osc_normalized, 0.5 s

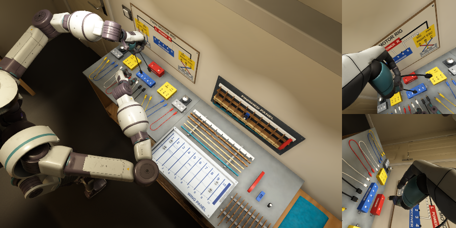R 705 -53 214, 74 7 -67, 2 99 12, 13, tips 22 35 153, 23 82 154, 8 54 93. L 792 -50 373, 0 0 -100, -100 0 0, 0, tips 24 -49 134, 27 -66 136, 9 -56 78. Base. Camera 286 -821 1421, 30 31 -90, 70 -71 -1

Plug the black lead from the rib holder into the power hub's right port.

[0.413, 0.120, -0.196, -0.058, 0.030, -0.077, 0.78, 0.000, 0.000, 0.000, 0.000, 0.000, 0.000, 0.000, 0.000, 0.000, 0.000, 0.000, 0.000, 0.000, 0.000, 0.000, 1.00, 0.000, 0.000, 0.000, 0.000, 0.000, 0.000, 0.000, 0.000, 0.000, 0.000, 0.000, 0.000]
